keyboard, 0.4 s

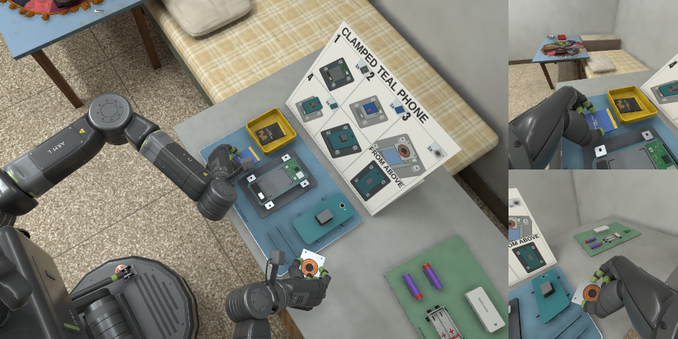R 144 912 115, 24 77 59, 92 0 -38, 25, tips 15 17 125, 15 69 126, 7 44 66, -10 42 59, -21 41 53. L -27 944 404, 50 79 35, 57 0 -82, 20, tips 15 -21 125, 15 -68 126, 7 -45 65, -10 -42 58, -22 -41 53. Base. Camera 1013, 1 93 37, 100 -1 0

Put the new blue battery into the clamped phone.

R> x15 L> d72 f5 s43 e2 x15 thumb -1 -3 -1 index 0 3 -1 middle 0 0 -1 little 0 0 -1
